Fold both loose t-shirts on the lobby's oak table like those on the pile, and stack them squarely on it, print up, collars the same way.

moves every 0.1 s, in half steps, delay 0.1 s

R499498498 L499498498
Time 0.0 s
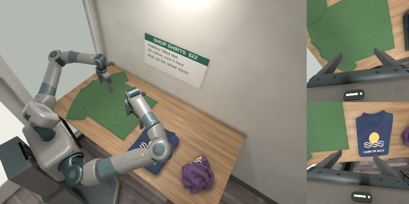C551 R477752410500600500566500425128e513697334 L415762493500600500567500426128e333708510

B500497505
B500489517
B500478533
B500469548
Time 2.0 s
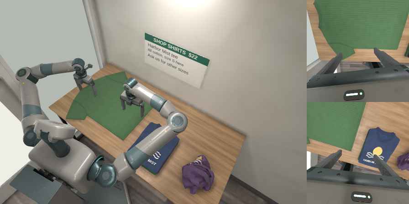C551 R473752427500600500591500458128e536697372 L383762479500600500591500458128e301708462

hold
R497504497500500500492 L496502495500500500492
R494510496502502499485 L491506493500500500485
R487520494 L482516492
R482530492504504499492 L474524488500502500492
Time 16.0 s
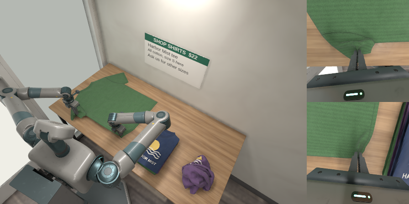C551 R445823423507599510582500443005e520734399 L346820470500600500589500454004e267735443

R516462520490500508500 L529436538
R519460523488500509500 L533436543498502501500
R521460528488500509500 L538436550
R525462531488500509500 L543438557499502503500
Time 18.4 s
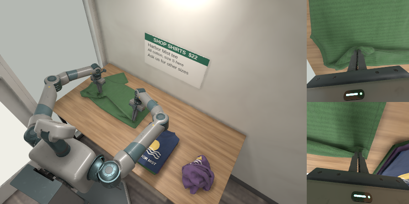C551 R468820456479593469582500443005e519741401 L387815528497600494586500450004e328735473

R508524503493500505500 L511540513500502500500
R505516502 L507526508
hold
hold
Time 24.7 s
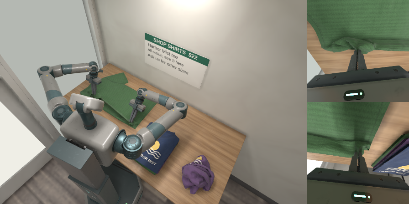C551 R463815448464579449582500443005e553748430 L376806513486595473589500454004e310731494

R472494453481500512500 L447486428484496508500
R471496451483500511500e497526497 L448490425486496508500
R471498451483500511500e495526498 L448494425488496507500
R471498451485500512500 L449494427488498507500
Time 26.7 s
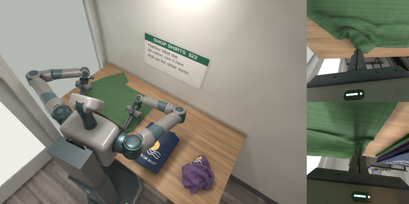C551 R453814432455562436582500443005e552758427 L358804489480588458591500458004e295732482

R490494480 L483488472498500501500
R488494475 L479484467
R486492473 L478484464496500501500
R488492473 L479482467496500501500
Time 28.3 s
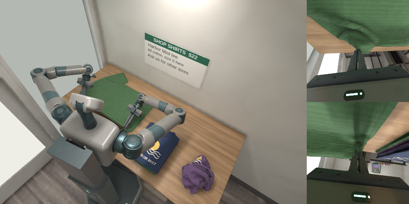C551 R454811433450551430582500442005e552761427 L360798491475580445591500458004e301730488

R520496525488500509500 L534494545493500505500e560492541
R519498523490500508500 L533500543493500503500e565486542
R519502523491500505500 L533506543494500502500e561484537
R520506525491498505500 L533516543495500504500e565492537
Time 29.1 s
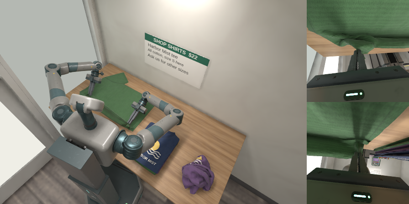C551 R460812442447538424582500443005e548766429 L370803507472574439591500458004e321730500

R520522520491500505500e476516511 L537558546496500501500
R518522519493500505500 L531554542496500501500
R515520516495500504500 L527552539
R511518513 L522542530499502503500
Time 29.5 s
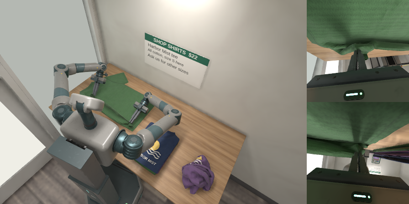C551 R463815446446534423582500443005e545769430 L375811514471572436591500458004e332735505

R510512509496500501500 L517532522
R506508504 L511518513
hold
hold
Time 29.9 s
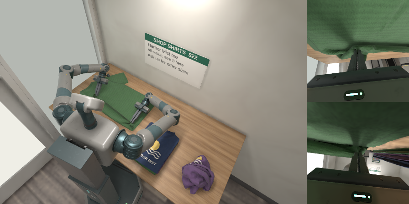C551 R464818448445531422582500442005e543771431 L378817518470571436591500458004e339739507

hold
L501498497
hold
R501498497501498502518 L501498497500500500519
R501500497502498499500 L501500497
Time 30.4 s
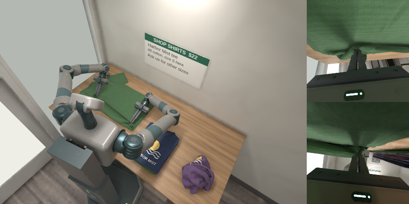C551 R464818448445531422582500442005e543771431 L379818519470571436591500457004e340739507

R502502499502500499540 L502502499500500500527
R504504500504500499500 L503504501
R506506504506500498503 L505504502
R509506507507500495500 L507502506
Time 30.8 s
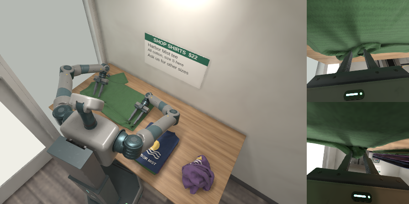C551 R465819448446532422582500443048e543771431 L379818519470571436591500458045e341739508

R511504513509500495500 L510500509504500499505
R515502518508500493500 L511496513506500498500
R517500523510500492500 L515494516509500496500
R521498526514500491500 L516490520511500496500
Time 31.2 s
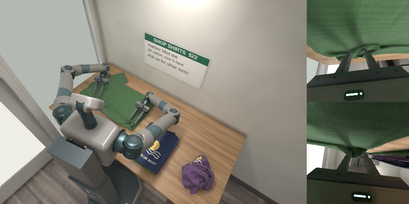C551 R467820451447537424582500443048e543770431 L380819521471572437591500458050e342740508

R524492529519500488500 L519486521514500492497
R528484534524500485500 L520478525520500490500
R533472541531500480497 L523468528525500488497
R535464547536500476500e521420509 L524460529529500487500
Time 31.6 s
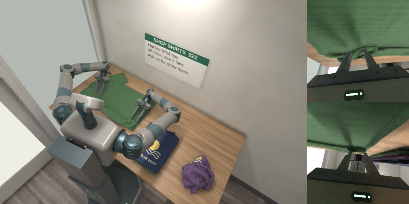C551 R470819456450548428582500443048e544765432 L383817525474578443591500458045e341737508

R536456550539500473500 L525452533532500484500
R538452550541500472500 L525450531534500483500
R537450548541500472497 L525446533534500483497
R534452545539500473500 L524450529533498485500
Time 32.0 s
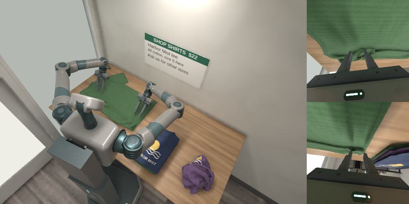C551 R476812465458569440582500443042e548752433 L387810531480589458591500457042e336731506

R530456540536500476500 L523454526529498487500e474464488
R525464533531500480500 L519462521524500489500
R519472523522500485500 L514470514518500491500
R512480515514500491500 L508480510
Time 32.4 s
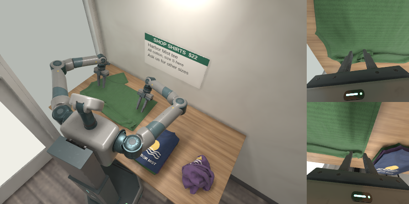C551 R481805471469584455582500443042e551740433 L390803535487595473591500458042e331726504

R507488506507500495497 L505488502507500495497
R503494501503500497497 L502494499504500499497
L501496497
hold
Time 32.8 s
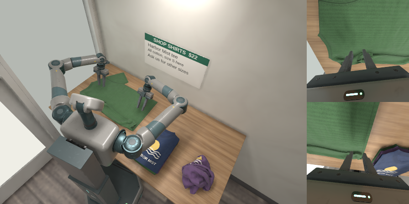C551 R482804473471587459582500443039e551737432 L391801536489597477591500458039e329724503

hold
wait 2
L498500490498500501504
L492504479498498501507
L486512463496496501500
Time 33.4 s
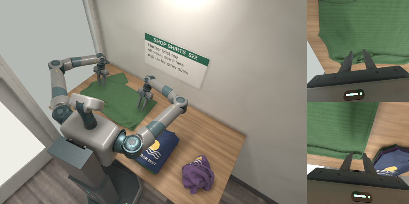C551 R482804473472587459582500443039e551736432 L390801536489597476591500458046e329724503

L479518450494494502503
L472524438493492503500
L469528428493492503503
L467530425493490503500
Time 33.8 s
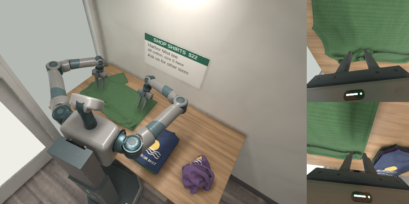C551 R482804473472587459582500443039e551736432 L388804530489596474592500460049e324726501

L470532426493492503503
L473532435493492503500
L479532444
L484532457e481512490
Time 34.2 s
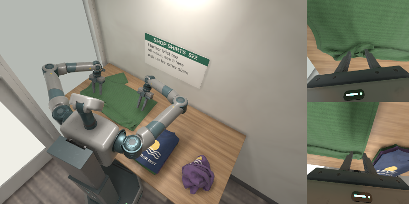C551 R482804473472587459582500443039e551736432 L382810517488594469594500465055e317729498

L487534464e489510493
Re498498501 L489534472
L492534478e495514498
L493534481
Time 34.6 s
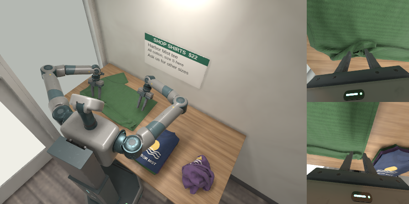C551 R482804473472587459582500443039e551737432 L380816512488594468594500466055e314730496

L493534481
L495524487
L498518490
hold
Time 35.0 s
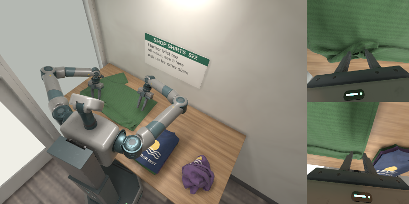C551 R482804473472587459582500443039e551737432 L379821510488594468594500466055e313733496

hold
hold
hold
L499500496500500500490
L499502496500500500490
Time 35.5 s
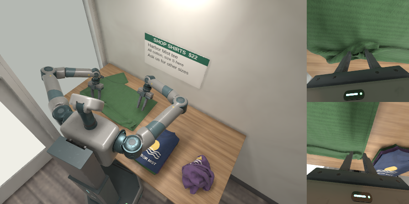C551 R482804473472587459582500443039e551737432 L379822510488594468594500466055e313734496

L499502496500500500490
L500500496500500500490
L500498496500500500490
L501498497500500500490
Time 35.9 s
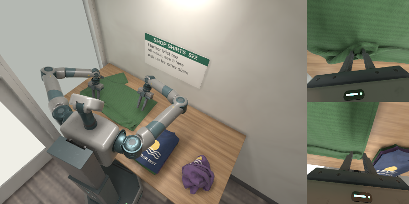C551 R482804473472587459582500443039e551737432 L379823509488594468594500466035e313734496

L501498497500500500490
L501498497500500500490
L501498497500500500490
L501498497500500500492
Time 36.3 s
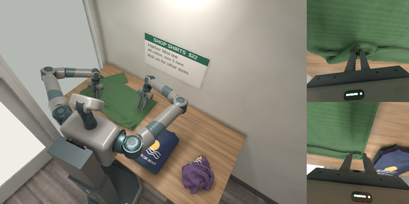C551 R482804473472587459582500443039e551737432 L379823509488594468594500466015e313734496

L501498497500500500493
hold
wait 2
L499498498500500500490
hold
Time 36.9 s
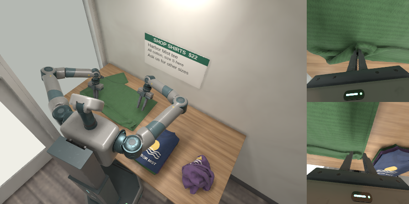C551 R482804473472587459582500443039e551737432 L379823509489594468594500466006e313734496

hold
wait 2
L501492502
L500486506499502503500
L502476516495502504500
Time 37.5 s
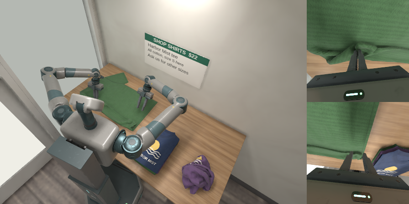C551 R482804473472587459582500443039e551737432 L379823509489594468594500466005e313734496

L503468525493504503500
L503462531491506504500
L503460535491506504500
L503464537493506505500
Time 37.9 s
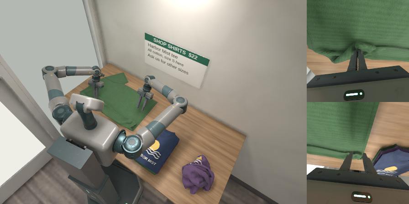C551 R482804473472587459582500443039e551737432 L379819513487593465593500464005e316733497

L506472538495504504500
L508484538497504503500
L509492540
L511500541500504500500e539498517
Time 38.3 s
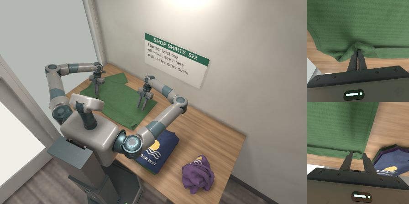C551 R482804473472587459582500443039e551737432 L379814519484591461592500461005e321732500

L512504544
L514506548
L515508550503502501500
L517510551
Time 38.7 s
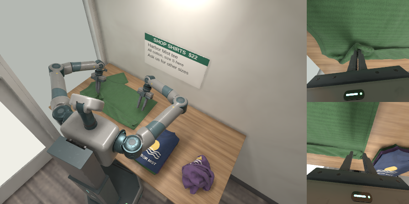C551 R482804473472587459582500443039e551737432 L381815527483591461592500460005e327731503

L516510549503504501500
L518510547
L516510543
L515510539
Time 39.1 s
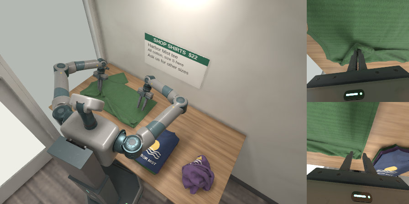C551 R482804473472587459582500443039e551737432 L383817535482591462591500459005e334733506

L512508532500502500500
L509504524
L506502517
hold
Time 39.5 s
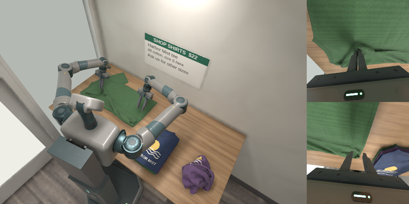C551 R482804473472587459582500443039e551737432 L385818541482591462591500458005e340735507

hold
L502498499
hold
hold
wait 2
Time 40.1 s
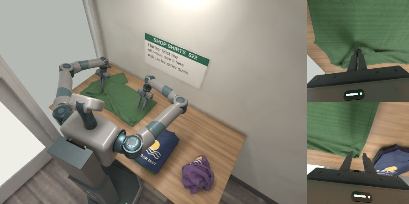C551 R482804473472587459582500443039e551737432 L386819543482591462591500458005e341735508

L502496499 B499500500
L506496504 B496501500
L510496509 B493501500
L511496513 B491502500
L515496518 B489502500
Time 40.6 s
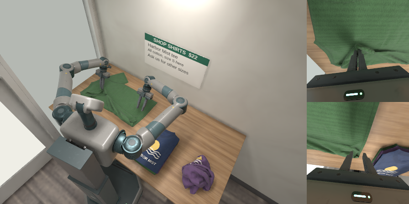C551 R481804472472587459582500443039e551737431 L386819543482591462591500458005e342735507

L519498523 B488502500
L521500526 B486502500
L524498529 B486503500
L524498529 B485503500
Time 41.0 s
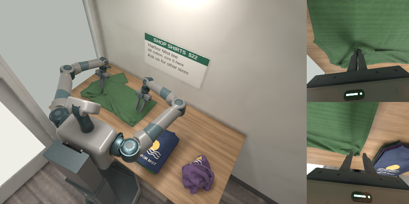C551 R478804467472587459582500443039e548736427 L385819542482591461591500458005e344736504

L524496529 B485503500
L523498528 B485503500
L521496526 B487502500
L520498525 B488502500
